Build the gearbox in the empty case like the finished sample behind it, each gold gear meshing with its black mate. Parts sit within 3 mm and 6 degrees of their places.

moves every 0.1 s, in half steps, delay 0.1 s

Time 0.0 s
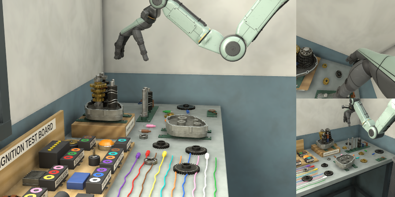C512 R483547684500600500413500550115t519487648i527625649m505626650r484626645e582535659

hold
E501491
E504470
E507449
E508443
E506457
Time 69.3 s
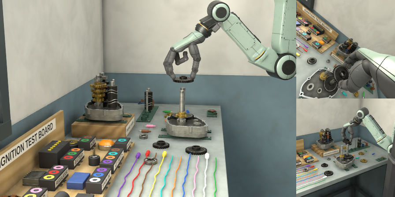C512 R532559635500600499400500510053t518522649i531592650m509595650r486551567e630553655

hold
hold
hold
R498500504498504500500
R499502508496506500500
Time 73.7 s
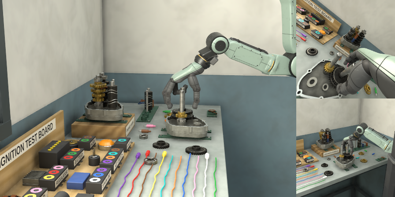C512 R532586636499600497401500513071t520511649i531601650m508601650r486548580e644552658

R500414500t501520498i499491499m500491498r500501498
R496412504t499500500i500498500m500498500r500500501
R476446524t500501500i500496500m500497500r500500501
R449492544
R433526555
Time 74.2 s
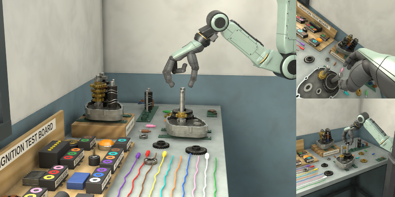C512 R530566639499600497401499513052t519521648i530593650m508593649r486548580e634553656

R432540559502498500500
R432546561
R432546561
R432546561
R432548561502498502500
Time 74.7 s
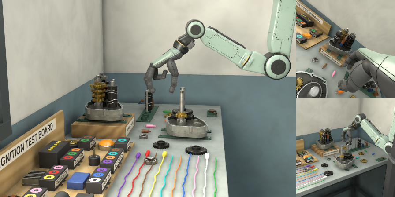C512 R512576654500600497401501512053t520520648i530592650m508593649r486548580e621552655

R430548561
R430546559
R432546559502500502500
R432546561502498502500
R432546561
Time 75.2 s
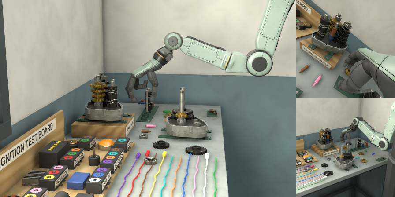C512 R493589671501600498401501511053t520520648i530592650m508593649r486548580e606550659

R434546557502500502500
R445538548
R460528535502498502500
R479516519
R494504504502500502500
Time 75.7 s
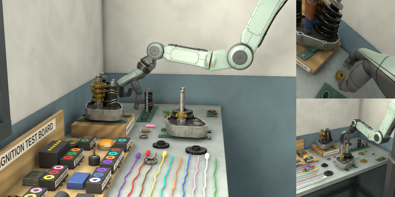C512 R477600685501600499400501509053t520520648i530592650m508593649r486548580e591544666

hold
R500500498
R500504500
R498516500
R500528500
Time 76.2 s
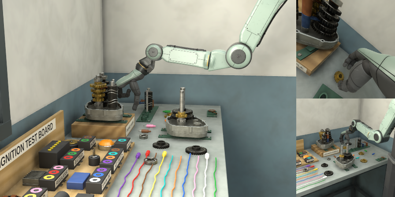C512 R476600686500600500400500509053t520520648i530592650m508593649r486548580e590544666

R500534500
R500534500
R500526500
R500518500
hold
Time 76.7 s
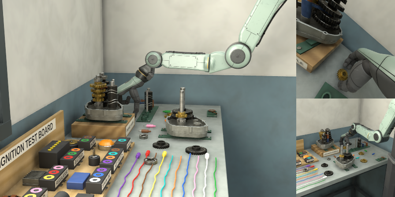C512 R476608686500600500400500509053t520520648i530592650m508593649r486548580e590543666

R500502500
hold
Ri501501500
Ri500499500m500499500
Rt500504500i500495500m500496500
hold
Rt500504500i500495500m500496500
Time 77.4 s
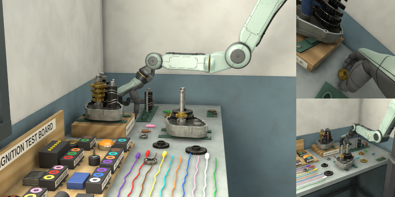C512 R476609686500600500400500509049t520522649i531590650m508590649r486548580e589543666

Rt500504500i500495500m500496500
Rt500504500i500495500m500496500
Rt500499500i500499500m500496500
Rt500508499i500496499m500497499r500500499
Rt502528493i499487497m500489496r500500497
Rt504546484i498478494m499481493r500500496
Rt505549480i497476492m499478491
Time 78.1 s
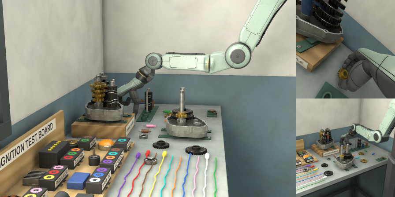C512 R476609686500600500400500509040t520525648i531584650m508585649r486548579e589543666

Rt504539483i497483494m499481492r500500496
Rt505539483i497482494m500480492
Rt505539482r500500497
Rm500480492r500501497
R502506500
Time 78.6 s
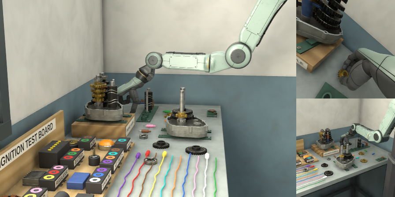C512 R476609685500600500400500509027t520534647i531578649m508583648r486549574e590543666

R502496500r500501497
R502478500
R502450498r500501497
R507428489
R528428468500496500500
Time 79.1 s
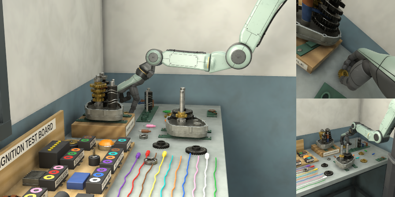C512 R477604685500600500400500509026t520536647i530577649m508584649r486550569e591544666

R548440445500494500500r500501499
R557448430500492500500
R561452426500492498500
R563454426500490498500
R561456426498490498500
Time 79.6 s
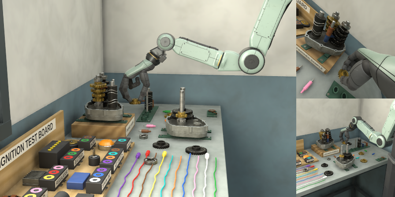C512 R489587671499600500400499504026t519536647i530577649m508584649r486551568e602549660

R561456426498490498500
R561454426500492498500
R563454426500492498500
R563454426498490498500
R561456426498490498500
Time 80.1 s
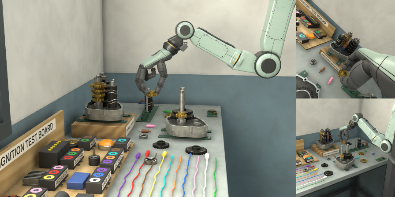C512 R506575651499600500400499496026t519536647i530577649m508584649r486551568e615551655

R561456426500490498500
R563456428500490498500
R561454426498492498500
R557462430498492498500
R548472441498492500500
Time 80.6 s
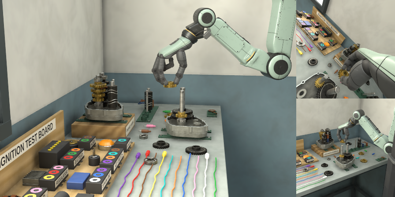C512 R523562631499600500401499488026t519536647i530577649m508584649r486551568e623552653

R532498462
R515518483500498498500
R504516494
R500506498
hold
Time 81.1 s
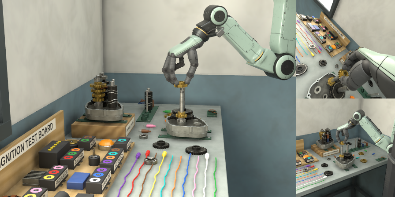C512 R530562622499600500401499484026t519536647i530577649m508584649r486551568e627553654

hold
R504500498498502502500
R506500496498506506500
R508502495499506508500
R506504496498506506500
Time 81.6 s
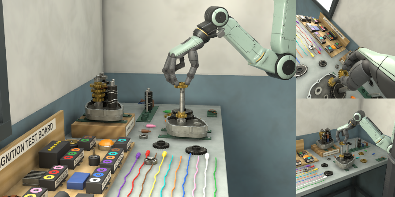C512 R531562621498600499401498486026t519536647i530577649m508584649r486551568e629553654

R504508498500504504500
R500510500500502502500
R500510500
R500508500
R500510500
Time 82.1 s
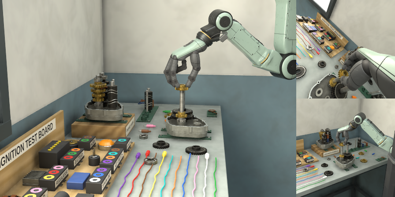C512 R531564621494600499401494489026t519536647i530577649m508584649r486551568e633553656

R500510500
R502506500
hold
hold
hold
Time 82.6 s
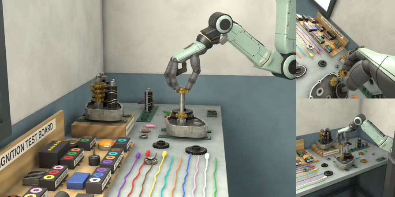C512 R531566621494600499401494489026t519536647i530577649m508584649r486551568e634553656

R500514500
R500532500
R500552500
R500564500
R500558500
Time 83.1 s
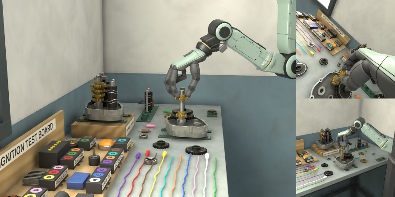C512 R531575621495600499401494489026t518536647i530577649m508584649r486551568e637552657

R500542500
R500530500
R500520500
R500510500
hold
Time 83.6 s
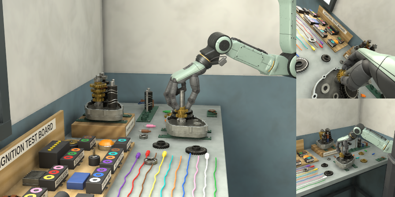C512 R531585621494600499401494489025t518536647i530577649m508584649r486551568e641552659

hold
Rt506536485i498484494
Rt505526491i499490497m499485494r500499502
Rt503505499i500503500m500496498r500497507
Rt502489502i501511501m500504500r500498508
Rt501486502i501513502m500505501r500499507
Rt500485502i501510501m500506501r500500506
Rt500490501m500502501
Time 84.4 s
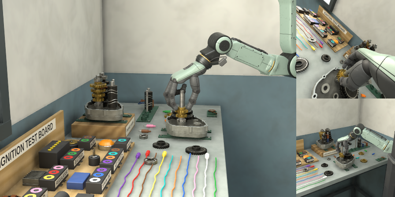C512 R531584621494600499401494489038t520529648i531586650m508587649r486549575e641552659

Rt500498500
Rt500502500
Ri500499500
hold
hold
R500476500
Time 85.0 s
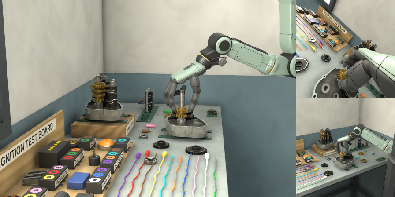C512 R531585621494600499401494489047t520523649i531589650m508589650r486549579e641552659

R500450500
R500422500
R500408502
R495424512
R491450523
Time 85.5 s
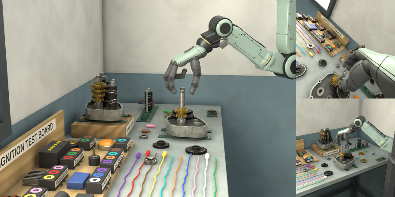C512 R531567621494600498401493489047t520523649i531589650m508589650r486549579e636552657

R493476516
hold
hold
hold
R500500500t500499500i499502501m500499499
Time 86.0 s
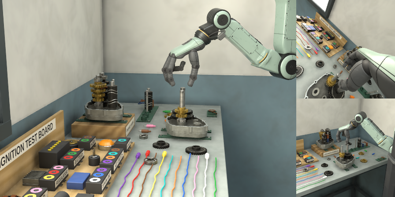C512 R530563624494600499401494489047t520523649i531589650m508589650r486549579e632553655

Rt500492501i498511502m499489494
Rt500479502i495524502m498470473
Rt500470499i492529499m499468455
Rt500473497i491524496m502478451
Rt500483497m502492471
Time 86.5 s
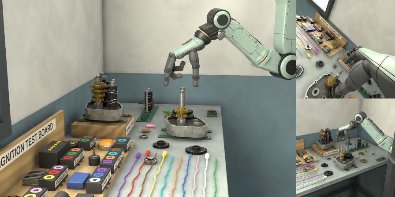C512 R530563624494600499401494489068t519499650i524616651m507556614r486549579e632553655

Rm500499486
Rm500500494
Rm500500496
hold
hold
hold
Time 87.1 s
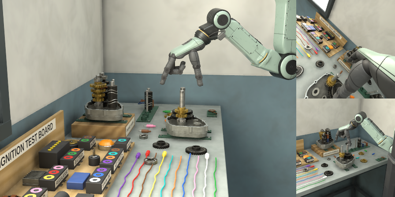C512 R530563624494600499401494489083t519487647i520625648m508553590r486549579e632553655

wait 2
R488480507500504500500t500508502i499491502
R475464516500508500500t500511502i499487502
R450480531500516500500t500513501i500485501
R427508547500522500500t500511500i500488500
R415520552500526500500t500509500i500490500
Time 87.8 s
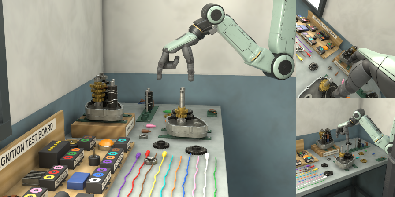C512 R522559629494600499400494498063t520499649i519609650m508553590r486549579e625552653

R415522554502526500500t500509500i500490500
R417522554502526500500t500510500i500489500
R417522552500526502500t500509500i500489500
R417522552500526502500t500509500i500489500
R415524552502526502500t500509500i500489500
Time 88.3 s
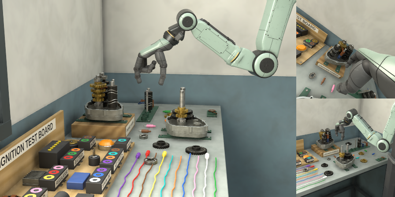C512 R499565643495600500403495522041t520513649i519593650m508553590r486549579e609550652

R415524554502528502500t500509500i501489500
R415524554500528502500t500510500i500495500
R417522552500526502500t500510500i501495500
R417522552502526502500t500511500i500496500
R417522552502526502500t501510497i502486497m500500498r500500499
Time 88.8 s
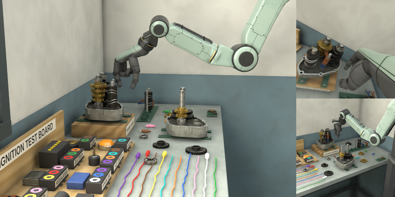C512 R476571658496600501411496546021t519528649i520582650m508552590r486549579e591544652

R419522550502526502500t500501500i500499500m500500499r500500501
R433518543502522502500t500501500i500501500m500500501
R450514531502516504500t501511498i501492498m500500499r500500499
R473508516t502529490i504473490m500500496r500500496
R492502505500502502500t500503500i500499500m500500501r500499500
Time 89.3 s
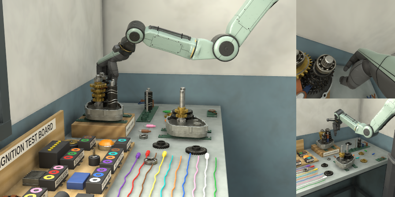C512 R458576669496600503422495562004t520539647i522572648m508553589r486549579e573535654

Rt499489503i498513504m500500502r500500502
hold
B499500499
B494500492
B484500480
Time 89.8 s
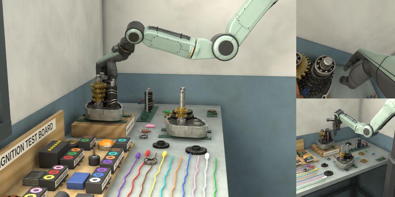C512 R458576670495600503422494562012t520534649i521578650m508553590r486549580e572534654

R504498502 B473501467
B463501457
R508494499 B458502451
B456502447
B457502448
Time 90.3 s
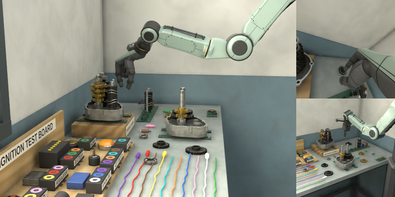C512 R479576688496600504433494574012t520534649i521578650m508553590r486549580e586534654

B462501455
B470501463
B480500474
B491500488
R494504500
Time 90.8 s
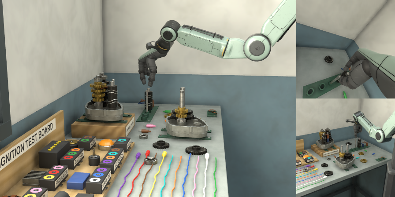C512 R500576699496600504443494582012t520534649i521578650m508553590r486549580e603534651

hold
hold
hold
hold
R502498499
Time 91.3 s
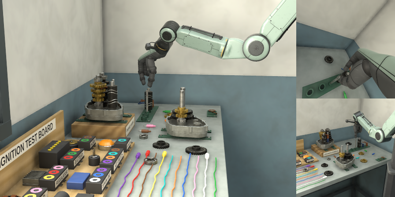C512 R499576700496600504444494582012t520534649i521578650m508553590r486549580e603534651

hold
hold
hold
R500498494
R500498489
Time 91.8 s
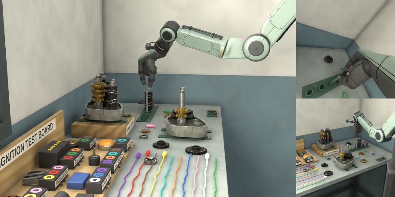C512 R499576700496600504444494582012t520534649i521578650m508553590r486549580e603534651

R499500492500498500500
hold
hold
hold
R501504504500492500500
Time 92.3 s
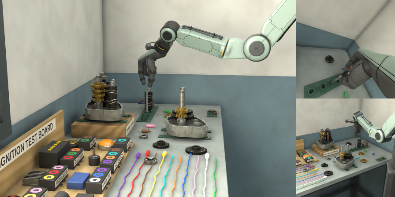C512 R499576698496600504443494582012t520534649i521578650m508553590r486549580e604534651

R502512506500484500500
R505528507500486500500
R504542505500490500500
R501542502
R499530498
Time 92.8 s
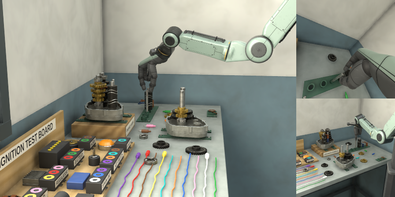C512 R499583700496600504435495576012t520534649i521578650m508553590r486549580e606536652

R499514498
hold
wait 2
Rt500504500i501496500
Rt500506500i501494500
hold
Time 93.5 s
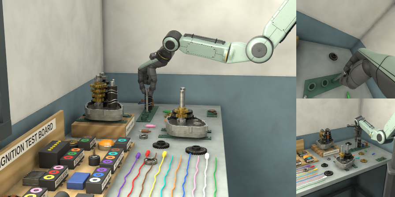C512 R499586699496600504435494576012t520534649i521577650m508553590r486549580e607536652

Rt500505500i500494500
Rt499504500i500494500
Rt499504500i500494500
Rt500505500i501494500
Rt501503499i501495499
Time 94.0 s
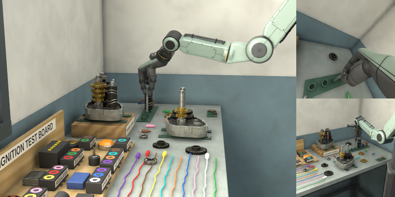C512 R499586699496600504435494576000t519542649i521569651m508553590r486549580e607536651

Rt501510497i502489496m500500497r500500497
R500502500t502517493i503482492m500500496r500500496
Rt502520493i503482492
Rt502520493i503481492m500500496r500500497
Rm500500496r500500497
